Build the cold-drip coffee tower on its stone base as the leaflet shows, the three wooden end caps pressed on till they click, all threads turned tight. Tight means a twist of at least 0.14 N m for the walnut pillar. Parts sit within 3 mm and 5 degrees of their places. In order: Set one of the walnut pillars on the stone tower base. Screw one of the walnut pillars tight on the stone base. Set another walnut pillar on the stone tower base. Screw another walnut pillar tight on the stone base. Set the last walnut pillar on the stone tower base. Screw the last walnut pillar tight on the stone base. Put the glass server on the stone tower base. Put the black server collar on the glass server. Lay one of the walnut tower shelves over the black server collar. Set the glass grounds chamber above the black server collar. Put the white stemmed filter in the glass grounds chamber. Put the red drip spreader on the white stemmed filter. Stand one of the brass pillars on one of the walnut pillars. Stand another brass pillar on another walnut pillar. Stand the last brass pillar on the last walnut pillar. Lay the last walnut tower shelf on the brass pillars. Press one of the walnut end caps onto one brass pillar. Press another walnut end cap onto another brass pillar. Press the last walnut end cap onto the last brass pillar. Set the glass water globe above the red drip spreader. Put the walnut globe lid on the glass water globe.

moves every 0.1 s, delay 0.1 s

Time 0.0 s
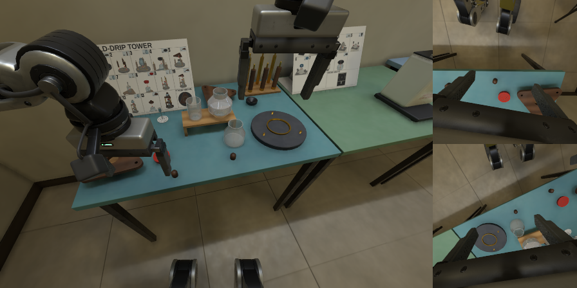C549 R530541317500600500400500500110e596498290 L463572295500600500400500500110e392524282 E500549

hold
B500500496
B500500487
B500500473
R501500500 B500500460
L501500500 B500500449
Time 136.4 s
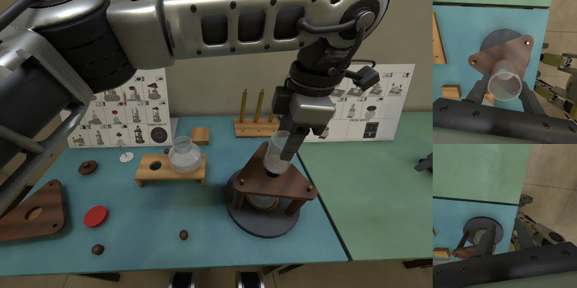C546 R602561288484598494536500407038e633525225 L538560308500600500484500401057e467511302 E500546

L500515500
L500518500
L500516500
L500510500
hold
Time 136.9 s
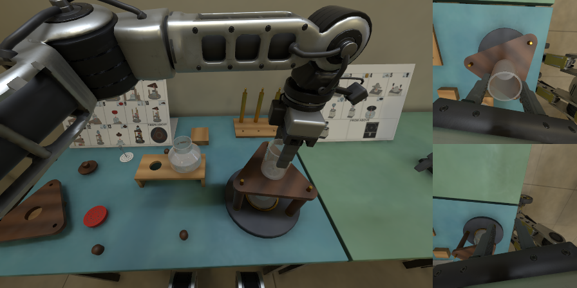C546 R602561288484598494536500407038e633525225 L538567308500600500484500401057e466514303 E500546

hold
L500501500500500500517
hold
hold
hold
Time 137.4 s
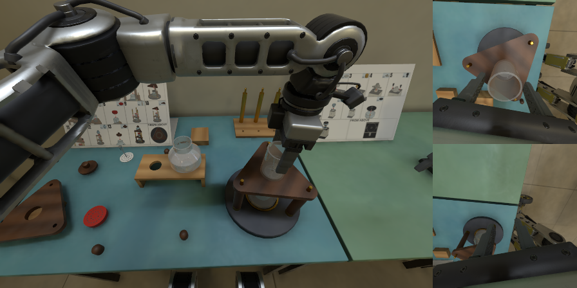C546 R602561288484598494536500407038e633525225 L538568308500600500484500401074e467515303 E500546

L500497500
L500487500
L498478501
L488482504500498500500
L476491508500497500500
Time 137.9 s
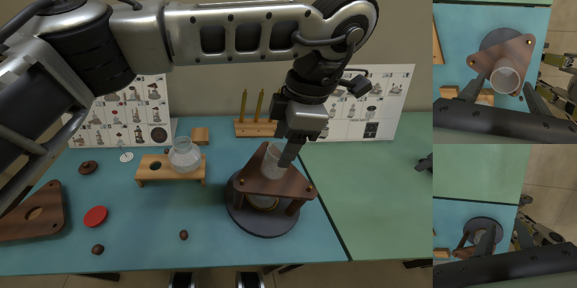C546 R602561288484598494536500407038e633525225 L537562308500600500484500401074e466512303 E500546

L459500513500497500500
L446505516500498500500
L439509518500498500500
L438510519500498501462
L439511519
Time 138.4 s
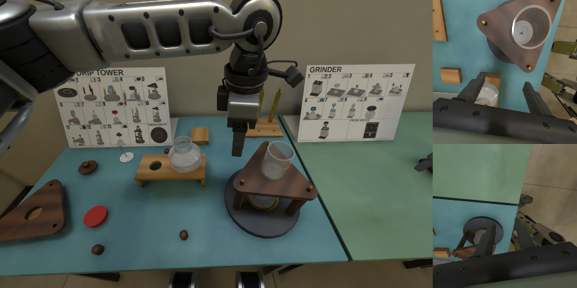C546 R602561288484598494536500407038e633525225 L512564316500600501489501401074e444513305 E500546

L439511518499499500500
L438512518
L439512519500499501500
L440512519500499501500e457505479
L439513519
